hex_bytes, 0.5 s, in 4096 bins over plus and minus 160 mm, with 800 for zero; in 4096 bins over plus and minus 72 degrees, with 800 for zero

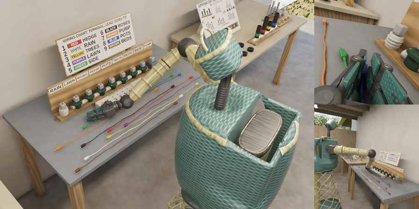R -332 1324 1406, -91 31 -27, -29 0 96, 12. Base. Camera 1355, 3 65 76, 100 -5 0

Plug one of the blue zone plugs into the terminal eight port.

87580B7B780D80D7F8FF4800800800
